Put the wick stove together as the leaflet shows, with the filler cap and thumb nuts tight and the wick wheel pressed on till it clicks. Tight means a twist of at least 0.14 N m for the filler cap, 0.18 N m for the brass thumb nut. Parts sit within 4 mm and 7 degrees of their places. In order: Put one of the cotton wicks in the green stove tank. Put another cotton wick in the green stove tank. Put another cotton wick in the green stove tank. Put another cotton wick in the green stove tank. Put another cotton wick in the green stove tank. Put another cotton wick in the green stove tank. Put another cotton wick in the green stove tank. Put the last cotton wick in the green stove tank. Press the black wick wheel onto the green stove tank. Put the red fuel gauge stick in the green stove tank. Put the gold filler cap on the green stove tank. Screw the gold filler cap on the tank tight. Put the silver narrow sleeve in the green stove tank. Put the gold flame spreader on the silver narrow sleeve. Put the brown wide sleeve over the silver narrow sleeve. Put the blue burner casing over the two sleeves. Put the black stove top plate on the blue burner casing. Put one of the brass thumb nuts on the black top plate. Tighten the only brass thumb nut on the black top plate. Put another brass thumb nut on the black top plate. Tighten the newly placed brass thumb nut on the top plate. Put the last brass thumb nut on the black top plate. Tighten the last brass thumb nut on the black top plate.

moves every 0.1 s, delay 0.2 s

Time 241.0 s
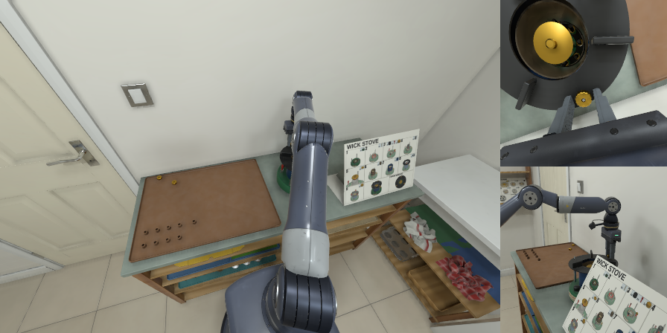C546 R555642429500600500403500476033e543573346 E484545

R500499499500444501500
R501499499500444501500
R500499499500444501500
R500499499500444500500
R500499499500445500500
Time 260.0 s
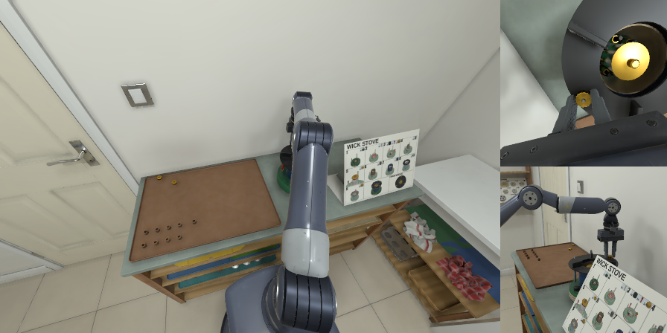C546 R555643429500600500490500400025e543572346 E484545

R501499499500557499500
R500499499500556499500
R500499499500555499500
R500499499501552499500
R500499499501532499500
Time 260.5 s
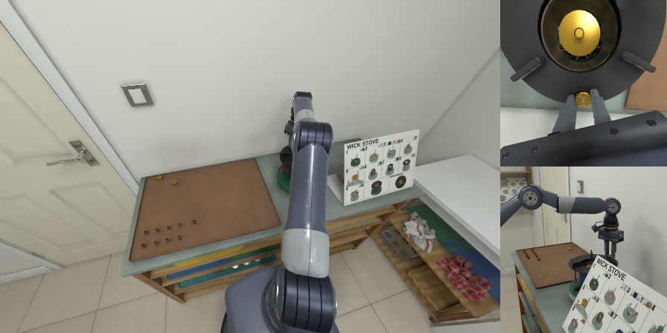C546 R555643429500600500409499459025e543573346 E484545

R500499499500512499500
hold
R500499499500500500500
hold
hold
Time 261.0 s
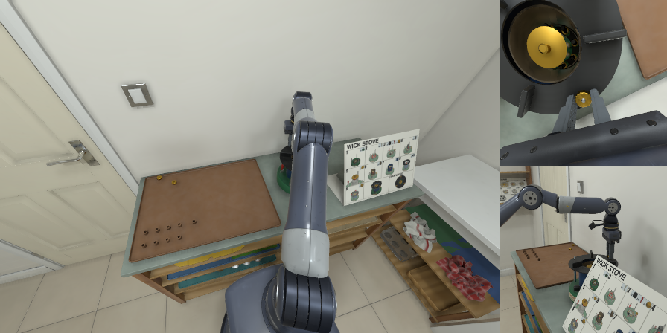C546 R555643429500600500400500497025e543573346 E484545

R500499499500497500514
R500499499500490500508
R500499499500473500500
R500499499500456500500
R500499499500447501500
R500499499500446501500
R501500499500447501500
